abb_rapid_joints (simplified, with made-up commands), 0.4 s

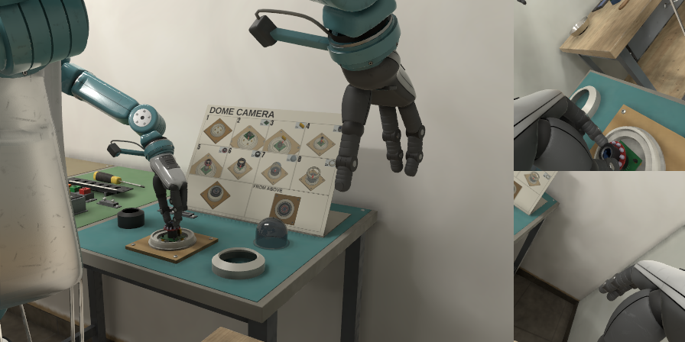R joints 20 142 -50 130 -37 10 157, 313 -473 274, 0 0 -100, 100 0 0, 96, tips 15 -12 123, 21 106 124, 4 106 125. L joints 83 35 -110 96 107 -34 -46, 414 68 59, 0 -2 -100, 2 100 -2, 8, tips 16 -32 124, 16 -64 125, 6 -45 63. Torso joints 393. Base. Camera -136 -744 392, 68 69 -23, 71 -70 1
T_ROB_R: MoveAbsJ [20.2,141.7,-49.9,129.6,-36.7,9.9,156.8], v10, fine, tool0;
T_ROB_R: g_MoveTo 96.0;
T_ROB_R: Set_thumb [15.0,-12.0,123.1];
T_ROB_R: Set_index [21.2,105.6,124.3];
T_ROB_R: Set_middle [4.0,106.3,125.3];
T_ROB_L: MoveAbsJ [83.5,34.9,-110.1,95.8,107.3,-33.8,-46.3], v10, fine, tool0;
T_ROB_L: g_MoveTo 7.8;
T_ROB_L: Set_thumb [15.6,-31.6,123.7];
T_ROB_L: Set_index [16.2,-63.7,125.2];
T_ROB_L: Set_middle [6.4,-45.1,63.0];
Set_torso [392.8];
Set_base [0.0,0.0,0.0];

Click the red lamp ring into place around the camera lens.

T_ROB_R: MoveAbsJ [20.0,141.6,-49.7,129.5,-36.6,9.9,156.9], v10, fine, tool0;
T_ROB_L: MoveAbsJ [83.0,34.6,-110.0,95.2,107.4,-33.7,-46.8], v10, fine, tool0;
T_ROB_L: g_MoveTo 0.1;
T_ROB_L: Set_thumb [16.5,-44.7,120.0];
T_ROB_L: Set_index [17.7,-50.2,120.8];
T_ROB_L: Set_middle [6.4,-45.2,63.0];
Set_base [-0.2,0.1,0.0];
